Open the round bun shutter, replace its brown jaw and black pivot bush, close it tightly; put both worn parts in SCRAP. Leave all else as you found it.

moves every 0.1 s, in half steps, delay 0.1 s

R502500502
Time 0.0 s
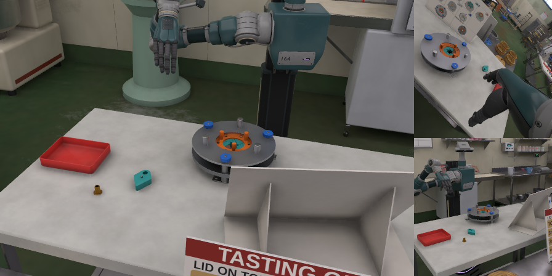C532 R476622558499600500501500400096t515488623i521606624m504606625r487607622l472604602e460629640

Rm500498500
Ri498500500m500481499r500489501l500498501
R502498500i496500500m500456485r500458494l502476507
Ri495500500m502446462r502437467l506446496
Rm502460457r503451448l507440468
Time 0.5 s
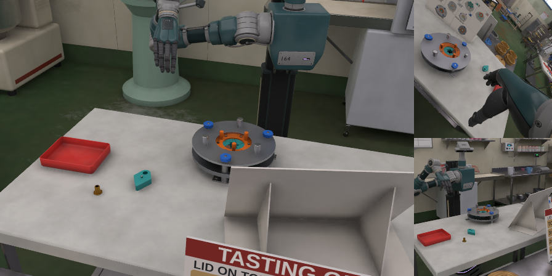C532 R476622558500600500501500400096t515488623i520606624m504593625r487598622l472602604e460629640

Ri498500500m502484470l505463455
Rl501490466
Rm500499494
Rm500500496r500500498l500502495
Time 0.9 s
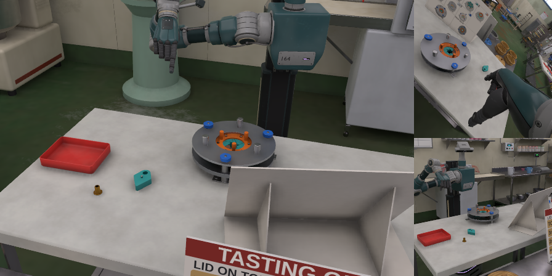C532 R476622558500600500501500400071t515488623i515605624m506544579r490540571l479538566e460629640

Rm500500497r500501496l501501497
R504500499
R506502499500500498500r500500498
R508506497501502496500r500500499e502508498
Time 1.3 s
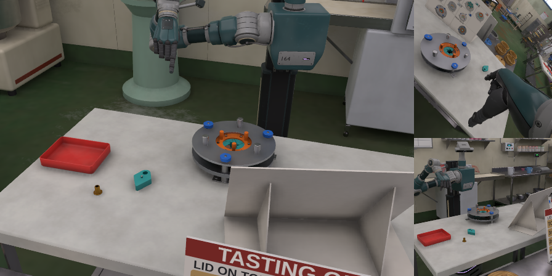C532 R476622558500600500501500400072t515488623i515606624m506544575r490540567l479539560e460629640

R509508494501502496500e501512494
R511510494501502496500e501514494
R513512492501504494500e502514488
R515512491503504491500e502516486
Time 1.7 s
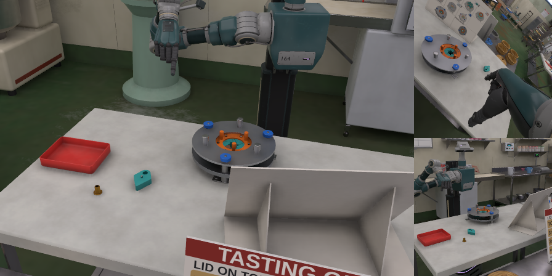C532 R477624557503600501499501400072t515488623i515606624m506544574r490540566l479539560e460631639

R516514489503504491500e502516486
R518516487502504489500e502518486
R522518484504504489500e501520482
R526518483504504489500e502522475
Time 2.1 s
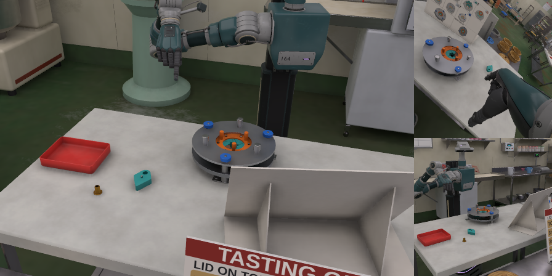C532 R480627555509600502496503400072t515488623i515606624m506544574r490540566l479539560e460634636

R529518481504506489500e503522471
R533518480504506489500e503522471
R535518478504504489500e503520469
R537516478506504489500e503520467
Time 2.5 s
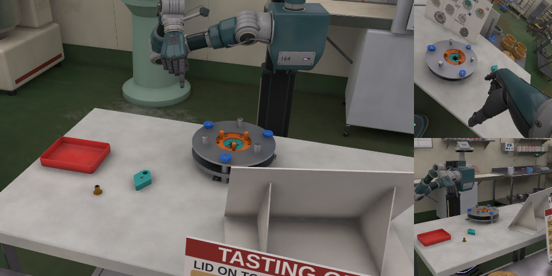C532 R486630551517598505493507400072t515488623i515606624m506544574r490540566l479539560e460638630

R541514477506504489500e504518463
R545512476506504489500e504516461
R547512476505504491500e505518459
R546510474505504493500e504514455
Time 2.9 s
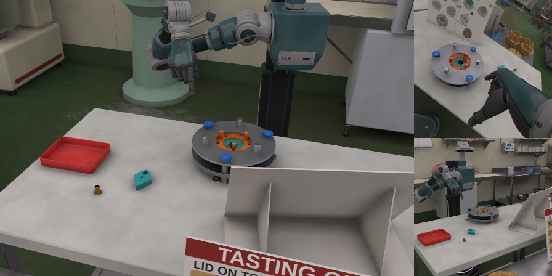C532 R494634546525596509491512401072t515488623i515606624m506544574r490540566l479539560e460640622

R549508476507504493500e506510452
R551506477507504495500e506508450
R553504477506504497500e506502450
R551502479506504497500e506502452
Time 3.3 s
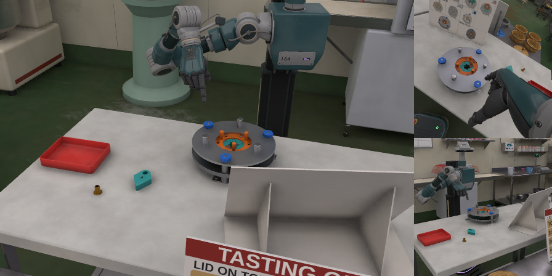C532 R502636541530595512488517402072t515488623i515606624m506544574r490540566l479539560e461641612

R551500479506506499500e507498448
R550500481506506501500e508494450
R548498484505506503500e506488452
R546498486503506504500e505482459
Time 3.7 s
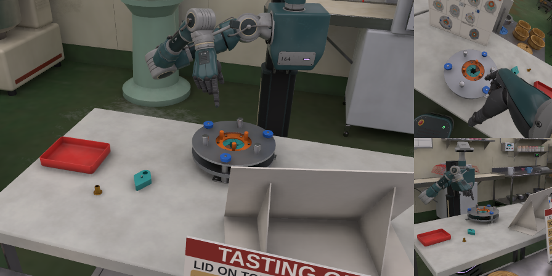C532 R512636537531594516485521403072t515488623i515606624m506544574r490540566l479539560e462640601

R542498487503508506500e505478459
R538496487503510508500e507472458
R535496490501510508500e506468464
R531494491500510510500e503464469
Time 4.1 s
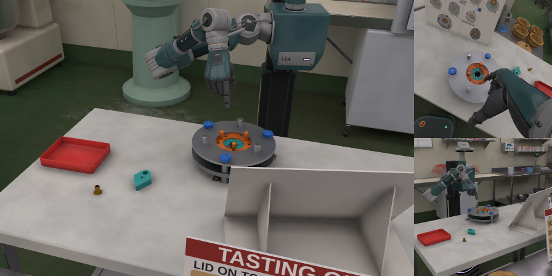C532 R521636533528595517478524405072t515488623i515606624m506544574r490540566l479539560e463635591

R527496493500510510500e502462473
R523496492500512510500e502460475
R517496493500512510500e503458479
R513494496498514512500e499456484
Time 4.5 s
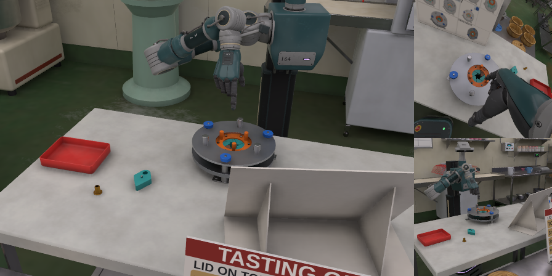C532 R526636531522596515468522408072t515488623i515606624m506544574r490540566l479539560e464628584

R510494496496514513500e502458486
R508494497496514511500e500462490
R504494497496514511500e499460494
R500494498496514511500e499462496
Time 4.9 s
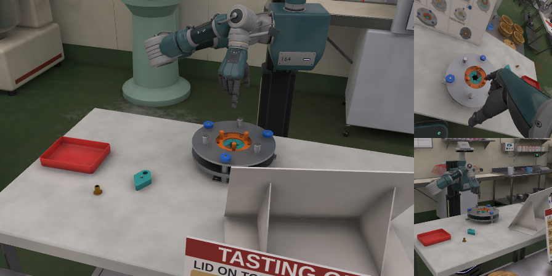C532 R527635529516598512459518411072t515488623i515606624m506544574r490540566l479539560e465619580

R498494498496514511500e498464498
R496494499496512511500e498468498
R496494499493512509500
R494496499493512509500
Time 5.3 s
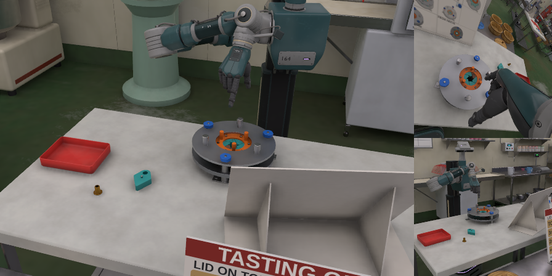C532 R526634528509599507448511415072t515488623i515606624m506544574r490540566l479539560e465611578

R494496499495512509500
R494494499497510507500
R494494501495510507500
R494494501495508505500
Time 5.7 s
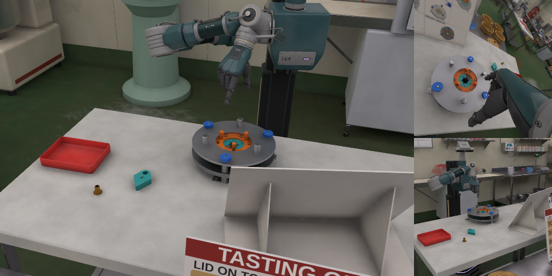C532 R524633527504600503441505420072t515488623i515606624m506544574r490540566l479539560e466611576

R496496503497506505500
R496496501499506504500e490438524
R496496503
R498496502498502500500
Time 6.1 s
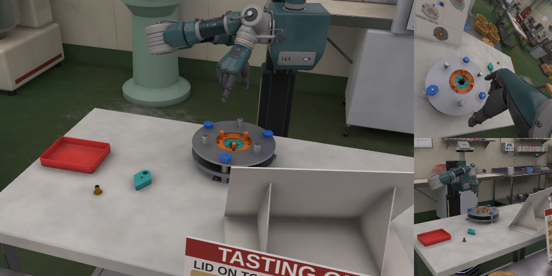C532 R523633527500600501437501423072t515488623i515606624m506544574r490540566l479539560e466606577

R500500502
hold
hold
hold
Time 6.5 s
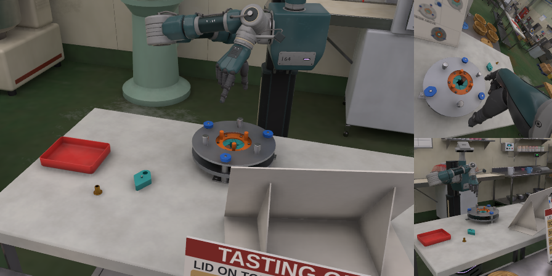C532 R522632527500600500436500423072t515488623i515606624m506544574r490540566l479539560e465602579

hold
hold
R505498505
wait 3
B501501498
B506504487
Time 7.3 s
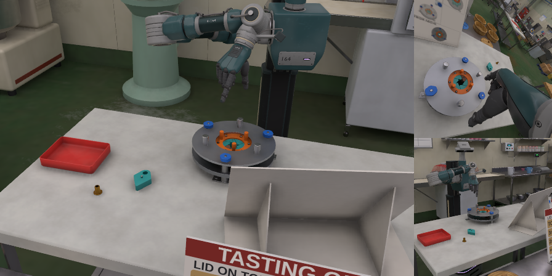C532 R523632527500600500436500423072t515488623i515606624m506544574r490540566l479539560e466602579

B515508469
B524512451
B530515440
B531516437
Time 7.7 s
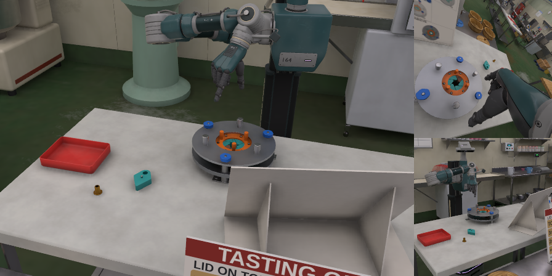C532 R517632527500600500430500428072t515488623i515606624m506544574r490540566l479539560e464602582

B529515441
B522512453
B514507471
hold
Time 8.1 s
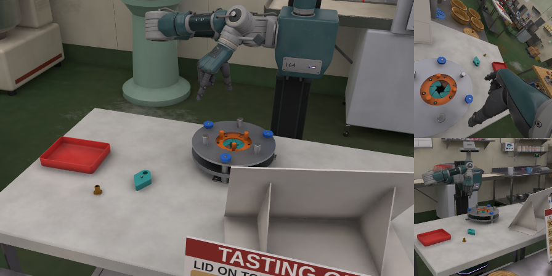C532 R506632527500600500419501441072t515488623i515606624m506544574r490540566l479539560e463602591

hold
hold
hold
hold
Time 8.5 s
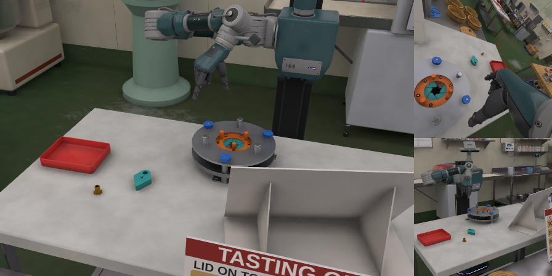C532 R505632528501600500418500442072t515488623i515606624m506544574r490540566l479539560e463602592

hold
hold
hold
R502520502t500504501i500496501
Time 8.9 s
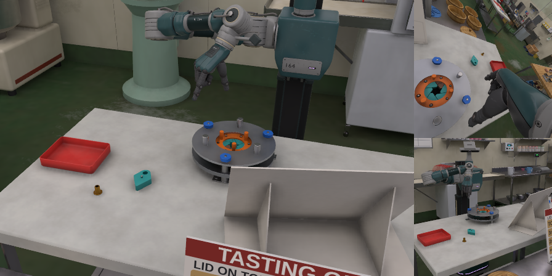C532 R505632527500600500418500442072t515488623i515606624m506544574r490540566l479539560e463602592

R500542500t500510502i500491502
R500558500500502500500t500511501i500489501
R500562500t500513500i500487500
R500566502498502500500t500510500i500489500
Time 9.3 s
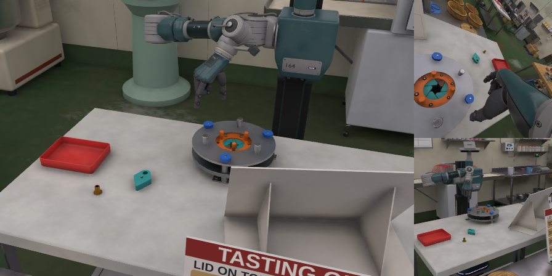C532 R505640527500600500418501443058t515497625i515596626m506544574r490540566l479539560e463605593

R500566502498502502500t500511500i500488500
R500556502t500512500i500488500
R502544500500502500500t500511500i500494500
R502532502t500503500i500495500
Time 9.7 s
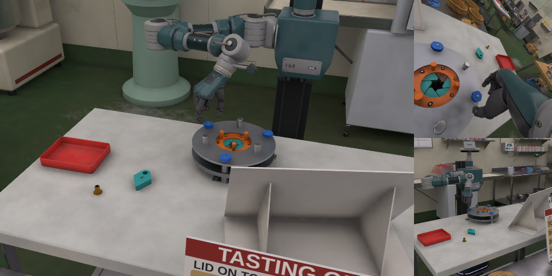C532 R504653527500600500417500444036t515511625i515580625m506544574r490540566l479539560e462611594

R502524502t500502500
R502514502t500502500
Rt500504499i500496499r500500499l500500499
Rt501512498i501487498m500500497r500500497l500500498
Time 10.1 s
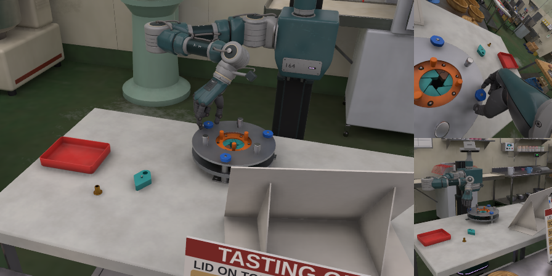C532 R504658527500600500417500444027t515517625i516576625m506544574r490540566l479539560e462613594

Rt500501500i499500500m501500500r499500500l500499500
R503498506t499500501i499501501m500500501r500500501l500500501
R506498521t499499500i499500500r500500501l500500501
R513498530t500508499i501491499m500500499r500500499l500500499e495492517
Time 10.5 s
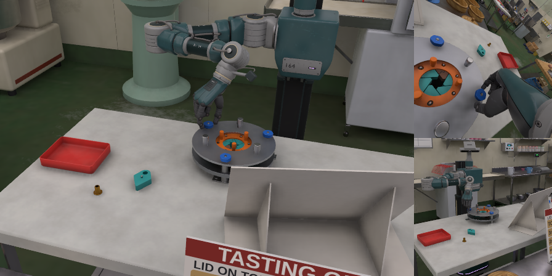C532 R504658527500600500417500444022t515521624i515572625m507544574r490540566l479539559e462613594

R533498501t501515496i502483496m500500497r500500497l501500497
R547498466t501515496i502479495r500500497
R518498450t500494501i502495499m500500502r500500501l500500501
R472500468t499488503i502493499m500500502
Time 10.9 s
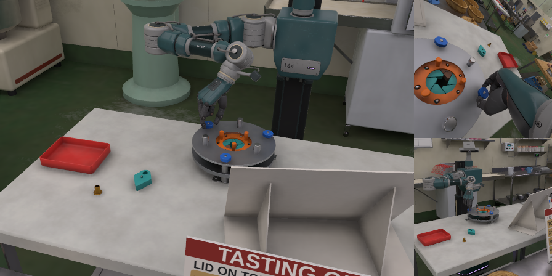C532 R508658525500600499416500445007t516535621i514572625m506543572r490540563l479539557e463612589

R435498513i500503501m500500502
R439498547i500502501
R487500555
R538500534t492510499i500501500
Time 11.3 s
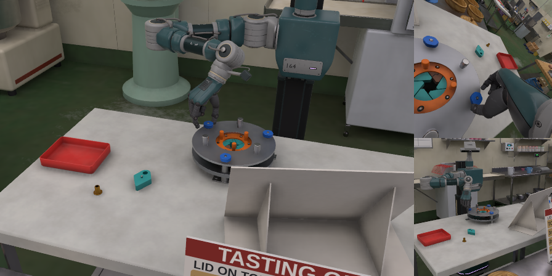C532 R500658526500600500417500444028t521514625i515571625m506543574r490540566l479539559e461612598

R571500490t498504500e514496425
R565498454t500501500
R518500448i501494500
R466500467i502489499
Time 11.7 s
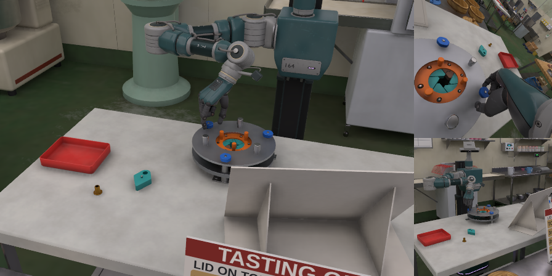C532 R508658527500600499416499445024t514523624i514580626m506543574r490540566l479539559e463612589

R431498512i500496500
R439498547i500499500
R489498555i500501500
R541500536t493511499i500501500
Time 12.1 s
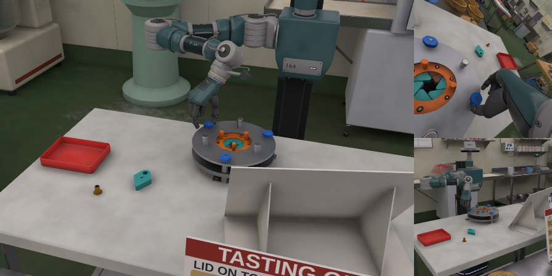C532 R499658528500600500417500445026t518515625i515571625m506543574r490540566l479539559e461612598

R571500490
R565500454t500501500e521498407
R518500448
R464498470i502489499
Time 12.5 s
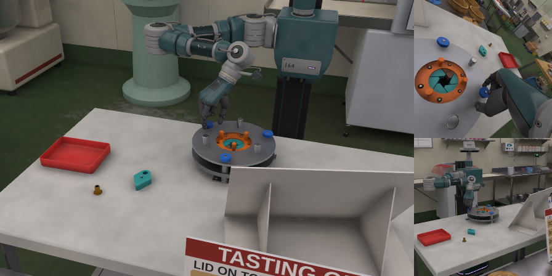C532 R509658525500600500417500445022t514523624i515576626m506543574r490540566l479539559e463612589

R431498514i500497500
R439498547
R489500553
R540500534t493511499
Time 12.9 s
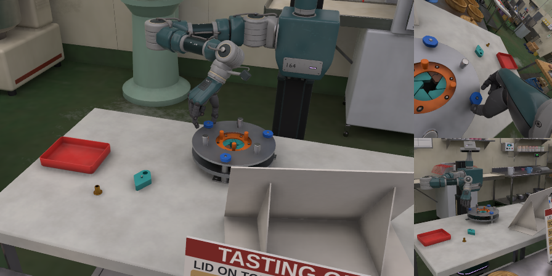C532 R499658528500600500417500445026t518516625i515571626m506543574r490540566l479539559e461612598

R573500490t498504500
R565498454t500501500e521498407
R516498449t501499500e509494460
R464498470i502489499e494494523
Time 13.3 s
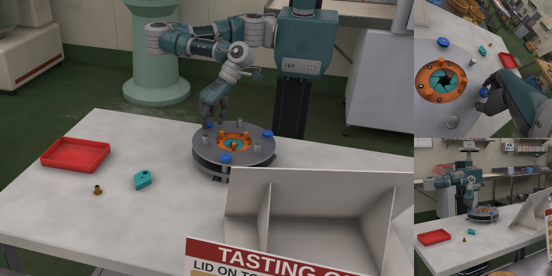C532 R509658525500600500417500445021t514523625i514576626m506543574r490540566l479539559e463612589

R431498514i500497499
R439498547
R489498555t495504499i500501500
R540500534t492511499
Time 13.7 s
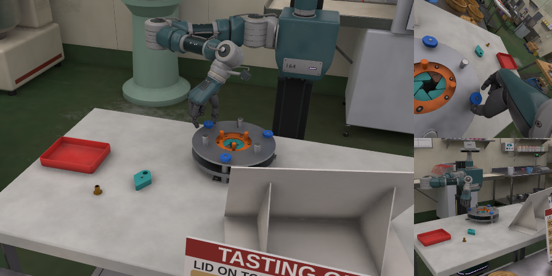C532 R499658528500600500417500445026t518515625i515570625m506543574r490540566l479539559e461612598

R573500490t498505499
R565500454t500501500
R518500448
R464500470i502489499
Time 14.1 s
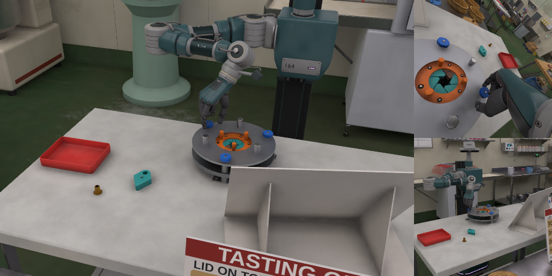C532 R509658525500600500417500445021t514523624i514576626m506543574r490540566l479539559e463612589

R431496514i500497500e481490578
R439498547
R489498555i500501500
R538500534t493511499
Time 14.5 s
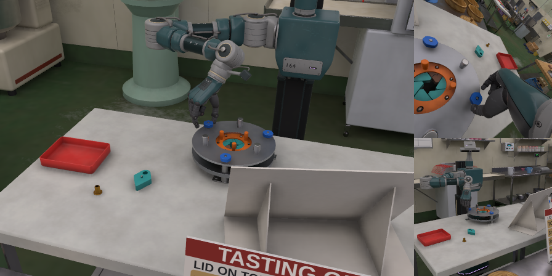C532 R499658528500600500417500445026t518516625i515571625m506543574r490540566l479539559e461611598

R571500490t498504499
R565500454t500501500
R518500448i501494500
R464500470t501499500i502489499
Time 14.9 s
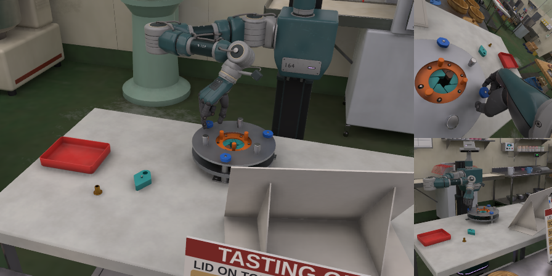C532 R509658525500600500417500445022t514523624i515576626m506543574r490540566l479539559e463612589

R431498514i500497500
R435498546
R458498542
Rt492512499
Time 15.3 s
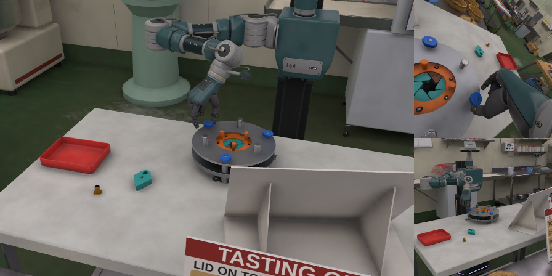C532 R498658528500600500417500445028t518514625i515571625m506543574r490540566l479539559e461612598

Rt498506500
Rt500501500
hold
R503498504
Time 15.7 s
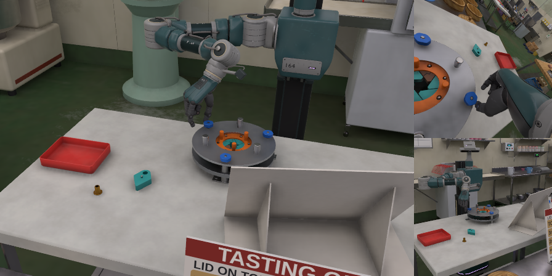C532 R497658528500600500417500444019t514523624i515571626m506543574r490540566l479539559e461612602

R501498504
hold
hold
hold
R535498514
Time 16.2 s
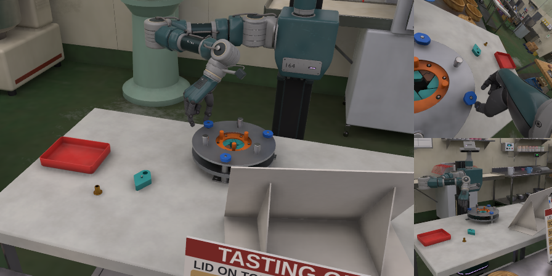C532 R496658529500600500417500444020t515522624i515571626m506543574r490540566l479539559e461612603

R565498522e505496459
R578498493e513496423
R562498457e519498412
R515500447e511498456
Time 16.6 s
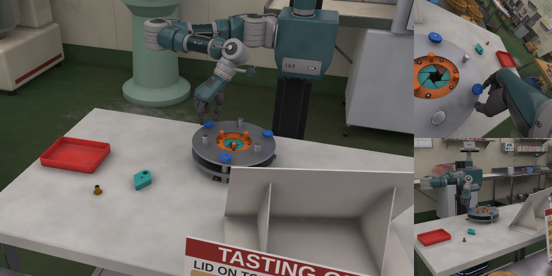C532 R506657530499600499416499445023t515522624i513578626m506543574r490540566l479539559e462611594

R466500467i502487499
R433498511i500496499
R439498547i500499500
R489500555i500501500
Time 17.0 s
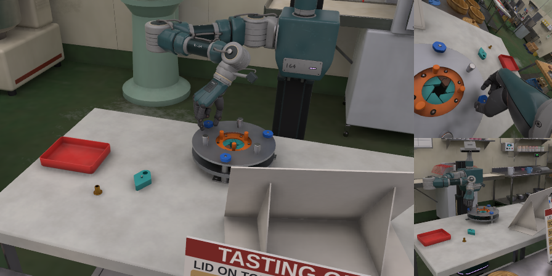C532 R502657523500600500417500444023t519519625i515570625m506543574r490540566l479539559e462611593

R539500536t494511499i500501500
R571500490t499504500
R565500454t500501500
R518500448
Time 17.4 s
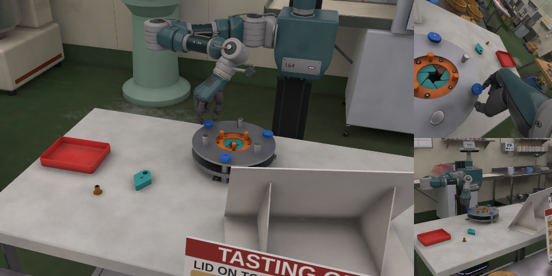C532 R505657530500600500416499445022t515523624i513577626m506543574r490540566l479539559e462612594

R464500470i502488500
R431498512t500499500i500496500
R439498547i500499500
R489500555i500501500e489494555
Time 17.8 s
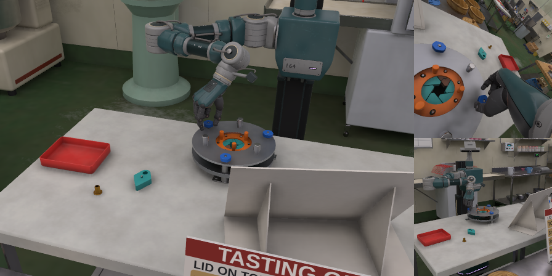C532 R502657523500600500417500444023t520518625i515570626m506543574r490540566l479539559e462612594

R541500536t494511499e502494489
R573500490t499504500e513496423
R565498454t500501500
R515498447
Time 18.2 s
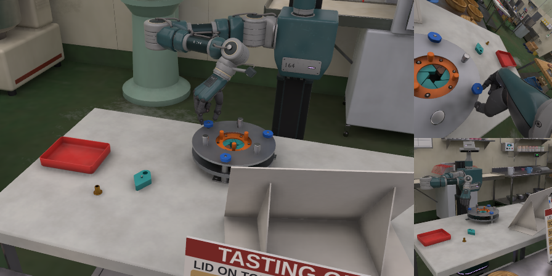C532 R504657531500600499417500445020t514522624i515572626m506543574r490540566l479539559e462611594

R464500468i502488499
R431498514i500496499
R441498548i500499500
R489498555i500501500
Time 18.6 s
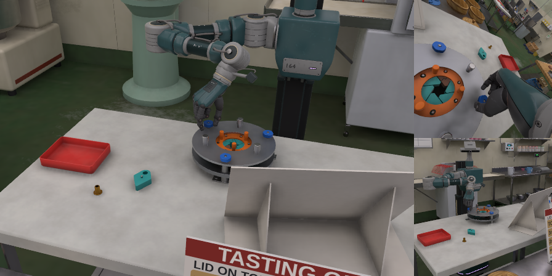C532 R502657523500600500417500444023t520518625i515570625m506543574r490540566l479539559e462611594

R540500534t494510498
R571500490t499504499
R565500454t500501500e519496408
R516500449t501499501
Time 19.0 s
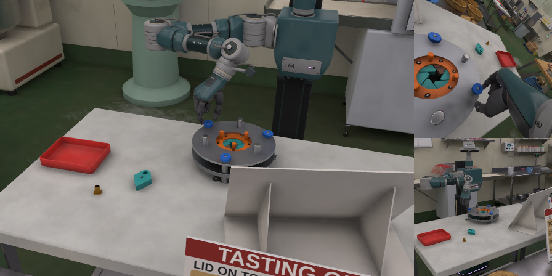C532 R504657531500600499417500445020t514523624i515572625m506543574r490540566l479539559e462612594

R464500468i502488499
R431496512i500496500
R441496547i500499500
R491498554t494505499i500501500
